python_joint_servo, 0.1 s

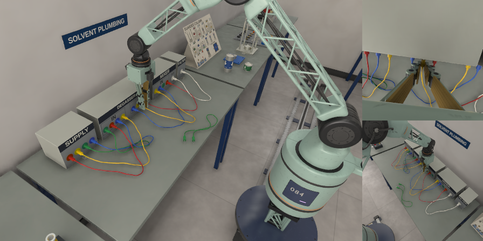R joints 80 44 88 0 48 10, 183 -852 892, 0 0 -100, -100 -1 0, 12. Torso joints 41. Camera 959 -192 1651, -67 -37 -65, -52 85 5
arm.servo_j([1.393, 0.764, 1.529, -0.002, 0.844, 0.172])
arm.gripper.move(0.012)
torso.move(0.041)

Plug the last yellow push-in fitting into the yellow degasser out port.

arm.servo_j([1.394, 0.770, 1.517, -0.002, 0.851, 0.170])
arm.gripper.move(0.000)
